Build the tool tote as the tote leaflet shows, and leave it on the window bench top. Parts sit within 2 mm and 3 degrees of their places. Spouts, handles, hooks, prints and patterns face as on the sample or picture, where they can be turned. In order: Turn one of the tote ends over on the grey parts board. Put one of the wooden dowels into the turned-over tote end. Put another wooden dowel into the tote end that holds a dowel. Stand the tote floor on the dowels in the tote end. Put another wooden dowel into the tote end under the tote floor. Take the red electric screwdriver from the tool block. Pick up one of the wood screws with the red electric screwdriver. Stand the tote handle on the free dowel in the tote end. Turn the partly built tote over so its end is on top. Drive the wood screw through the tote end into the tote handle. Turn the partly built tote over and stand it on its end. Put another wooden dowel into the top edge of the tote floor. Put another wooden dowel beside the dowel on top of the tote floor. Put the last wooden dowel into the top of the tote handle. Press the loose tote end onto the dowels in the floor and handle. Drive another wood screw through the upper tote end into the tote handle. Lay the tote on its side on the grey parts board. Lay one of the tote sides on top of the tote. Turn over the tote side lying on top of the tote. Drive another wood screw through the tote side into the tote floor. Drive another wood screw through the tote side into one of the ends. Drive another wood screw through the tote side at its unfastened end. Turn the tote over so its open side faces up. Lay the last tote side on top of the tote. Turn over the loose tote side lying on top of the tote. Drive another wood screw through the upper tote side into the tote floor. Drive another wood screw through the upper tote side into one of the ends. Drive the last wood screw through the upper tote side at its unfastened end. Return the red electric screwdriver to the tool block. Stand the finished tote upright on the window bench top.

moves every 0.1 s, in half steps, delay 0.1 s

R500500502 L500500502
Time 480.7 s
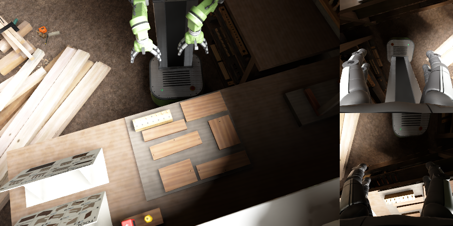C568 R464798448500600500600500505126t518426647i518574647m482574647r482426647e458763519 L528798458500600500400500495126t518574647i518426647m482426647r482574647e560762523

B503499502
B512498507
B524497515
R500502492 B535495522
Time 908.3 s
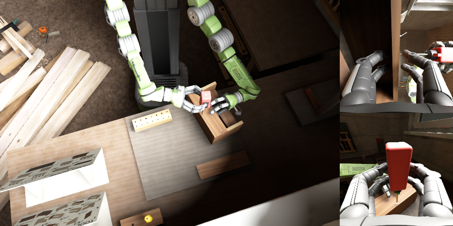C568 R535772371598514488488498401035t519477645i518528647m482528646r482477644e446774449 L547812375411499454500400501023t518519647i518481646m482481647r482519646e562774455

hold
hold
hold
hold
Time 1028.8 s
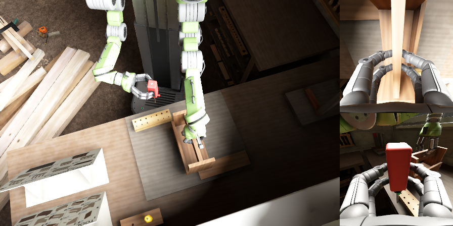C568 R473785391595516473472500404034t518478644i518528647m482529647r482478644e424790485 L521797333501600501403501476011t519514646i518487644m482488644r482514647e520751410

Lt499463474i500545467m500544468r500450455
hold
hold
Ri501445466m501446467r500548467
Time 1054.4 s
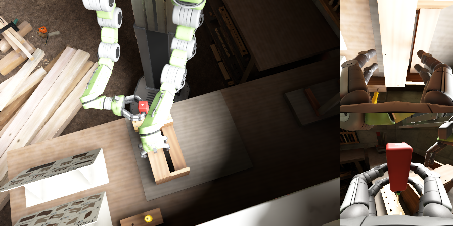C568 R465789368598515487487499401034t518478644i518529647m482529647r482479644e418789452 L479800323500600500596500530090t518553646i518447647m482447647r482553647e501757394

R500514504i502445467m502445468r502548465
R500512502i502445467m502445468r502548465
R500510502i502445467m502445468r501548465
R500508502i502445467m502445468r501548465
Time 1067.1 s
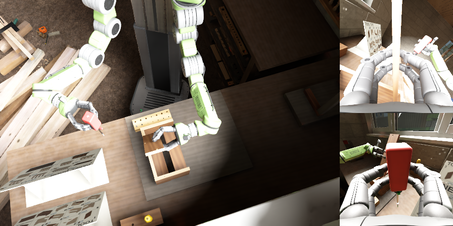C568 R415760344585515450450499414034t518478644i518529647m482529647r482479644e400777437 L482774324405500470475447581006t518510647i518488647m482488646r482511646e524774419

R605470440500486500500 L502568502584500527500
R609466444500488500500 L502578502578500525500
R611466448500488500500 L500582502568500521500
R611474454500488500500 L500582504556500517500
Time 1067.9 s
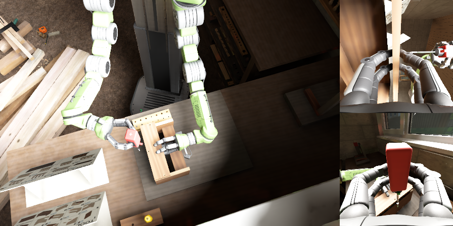C568 R460753322593516467467500406034t518478644i518529647m482529647r482479644e413766416 L482805324405499470500400503006t518510647i518488647m482488646r482510646e526777413

R540518505498496500500 L496510504
R522514508 L496502504500500500500t500487494i500521489m500520490
R512508506
R506502504
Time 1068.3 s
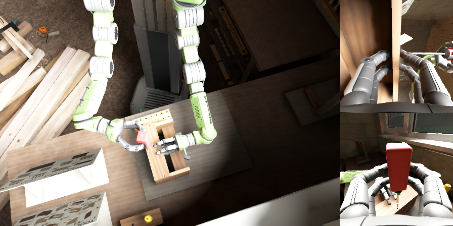C568 R470757321594516470470499405034t518478644i518529647m482529647r482479644e417767415 L481809324405500470500400500006t519510647i518488647m482488646r482511646e526777412

L500498502
hold
hold
hold
hold
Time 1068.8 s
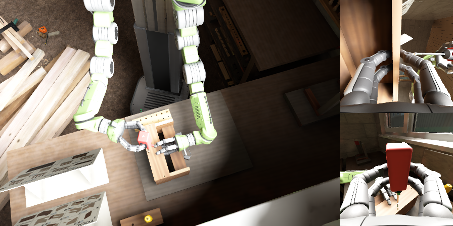C568 R471757321594516470470499405034t518478644i518529647m482529647r482479644e417767415 L482809324405500470500400500006t519510647i518488646m482488646r482511646e526777412

hold
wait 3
L498496504
R498496506
hold
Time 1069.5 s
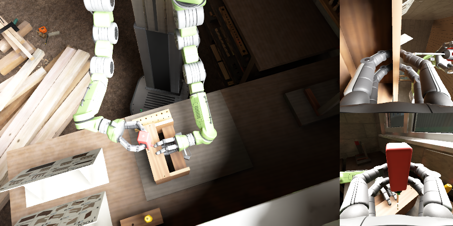C568 R471757321594516470470499405034t518478644i518529647m482529647r482479644e417767415 L481809324405500470500400500006t519510647i518488646m482488646r482511646e526777412

L498496504
R498496504500498500500
hold
hold
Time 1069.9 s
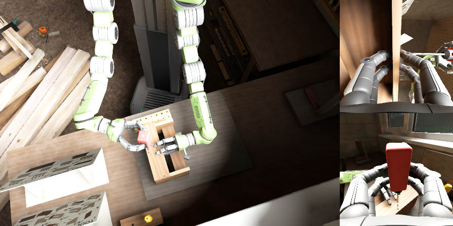C568 R471757322594516470470499405034t518478644i518529647m482529647r482479644e417767415 L481809324405500470500400500006t519510647i518488646m482488646r482511646e526777412

hold
hold
L498498504500498500500
L498498504498498500500
L498500504
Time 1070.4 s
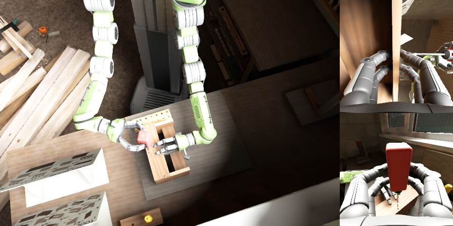C568 R470757322594516471471499404034t518478644i518529647m482529647r482479644e417767415 L481809324405500470500400500006t519510647i518488646m482488646r482511646e525777412

hold
Rr500548467 L498500502
L500500502
L500500504
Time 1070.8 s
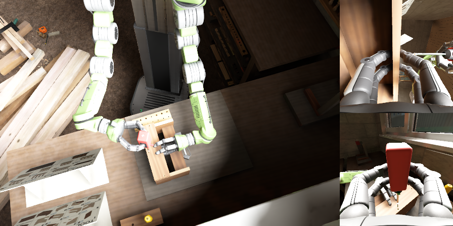C568 R470757322594516471471499404034t518478644i518529647m482529647r482478644e417767415 L481809324405500469500400501006t519510647i518488646m482488646r482511646e525778412

hold
hold
hold
hold
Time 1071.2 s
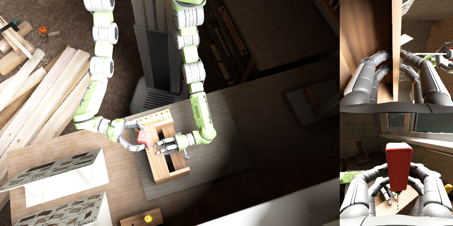C568 R470757322594516471471499404034t518478644i518529647m482529647r482478644e417767415 L481810324405500469500400501006t519510647i518488646m482488646r482511646e525778412

hold
hold
hold
hold
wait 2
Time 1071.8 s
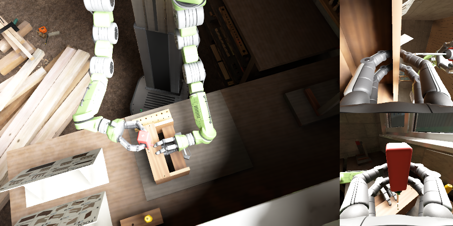C568 R470757322594516471471499404034t518478644i518529647m482529647r482478644e417767415 L481810324405500469500400501006t519510647i518488646m482488646r482511646e525778412

L500496502
hold
hold
hold
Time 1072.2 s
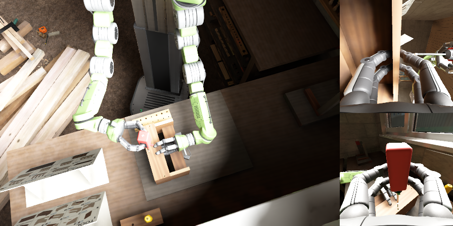C568 R470757322594516471471499404034t518478644i518529647m482529647r482478644e417767415 L481809324405500469500400501006t519510647i518488646m482488646r482511646e526778412

hold
hold
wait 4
L500498504
L500498504500498500500
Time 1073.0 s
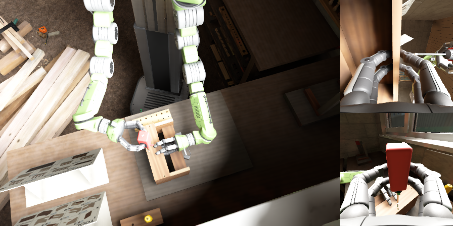C568 R470757322594516471471499404034t518478644i518529647m482529647r482478644e417767415 L481809324405500469500400501006t519510647i518488646m482488646r482511646e526778412

hold
L498496506
hold
hold
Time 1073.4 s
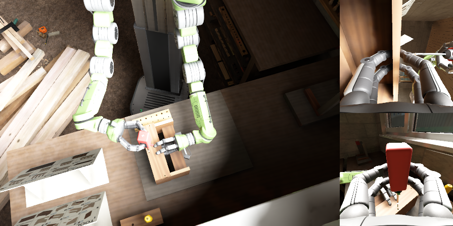C568 R470757322594516471471499404034t518478644i518529647m482529647r482478644e417767415 L481810324405500468500400501006t519510647i518488646m482488646r482511646e525778413

hold
hold
Lt500488495
hold
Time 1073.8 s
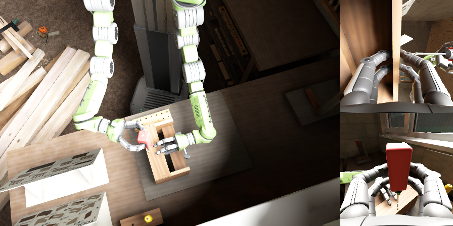C568 R470757322594516471471499404034t518478644i518529647m482529647r482478644e417767415 L481809324405500468500400501006t519510647i518488646m482488646r482511646e525778413

hold
hold
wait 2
L500498502
hold
